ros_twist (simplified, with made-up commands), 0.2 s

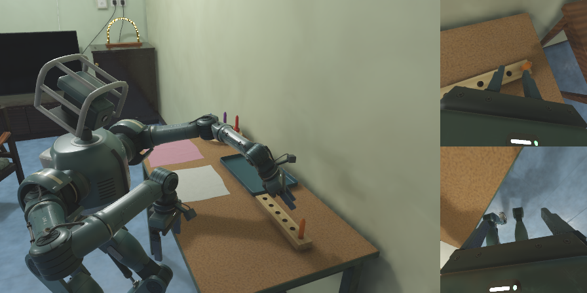R 388 -152 929, 0 0 -100, 0 -100 0, 110. L 699 155 940, 60 10 -79, 16 -99 0, 38. Base. Camera 770 -849 1613, -28 86 -43, 95 32 1

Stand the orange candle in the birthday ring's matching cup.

right_twist: {linear: {x: 0.000, y: 0.000, z: 0.000}, angular: {x: 0.00, y: 0.00, z: 0.00}}
right_gripper: {position: 0.110}
left_twist: {linear: {x: 0.088, y: -0.126, z: -0.002}, angular: {x: 0.02, y: 0.01, z: -0.19}}
left_gripper: {position: 0.038}
cmd_vel: {linear: {x: 0.000, y: 0.000}, angular: {z: 0.00}}
